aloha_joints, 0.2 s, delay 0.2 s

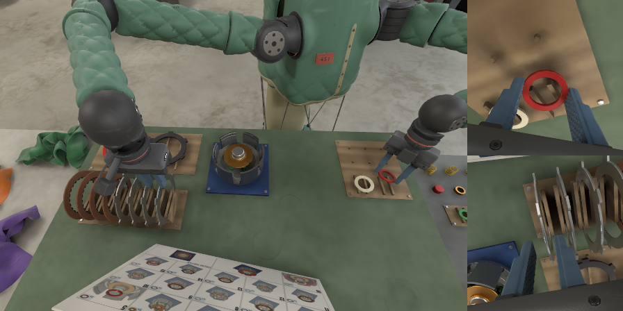R joints 21 109 -13 109 109 -92 32, 545 -675 168, 0 0 -100, -31 -95 0, 22. L joints 96 34 -91 125 -95 75 -146, 611 -41 25, 17 -24 -96, 85 53 1, 47. Torso joints 476. Camera 839 -536 629, -56 10 -82, 24 97 -5
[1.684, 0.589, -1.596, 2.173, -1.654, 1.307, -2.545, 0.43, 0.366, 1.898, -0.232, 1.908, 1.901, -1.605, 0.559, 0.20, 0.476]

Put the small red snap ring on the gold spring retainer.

[1.749, 0.480, -1.559, 2.150, -1.572, 1.357, -2.462, 0.34, 0.367, 1.897, -0.234, 1.906, 1.901, -1.604, 0.558, 0.20, 0.476]
